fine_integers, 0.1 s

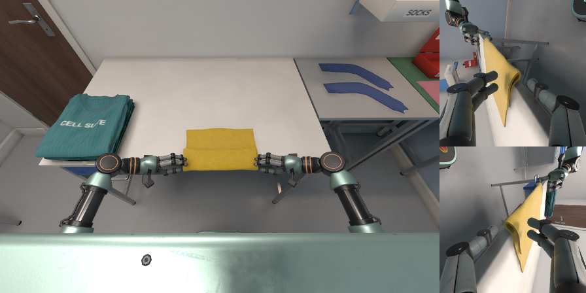R 406 -161 809, 20 86 -47, 11 46 88, 49, tips 0 -34 145, 12 32 146, -12 32 146. L 404 153 810, 21 -86 -46, -11 45 -89, 49, tips 0 34 145, 12 -33 147, -12 -33 147. Base. Head 0 58. Camera 121 0 1409, 53 0 -85, 0 -100 0
40557,-16138,80898,3025,25789,15490,4932,0,-3398,14549,1151,3244,14634,-1152,3243,14643,40430,15348,80987,-3115,25659,-15538,4945,0,3369,14539,1151,-3300,14707,-1152,-3272,14682,0,0,0,-8,10113

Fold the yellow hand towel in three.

40650,-15633,80728,3131,25598,15680,4942,0,-3405,14544,1152,3228,14657,-1152,3219,14651,40617,14836,80819,-3096,25489,-15766,4995,0,3319,14549,1151,-3268,14712,-1151,-3284,14686,18,7,-1,-14,10112
